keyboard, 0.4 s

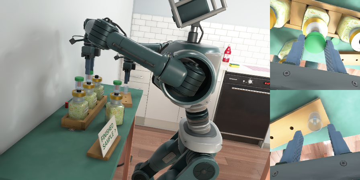R -8 377 1326, 1 100 0, 15 0 99, 46. L -190 266 1033, 0 100 0, 14 0 99, 37. Base. Camera 485, 4 31 95, 99 -11 0

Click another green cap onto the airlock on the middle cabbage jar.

L> d1 f15 s1 k1 x10
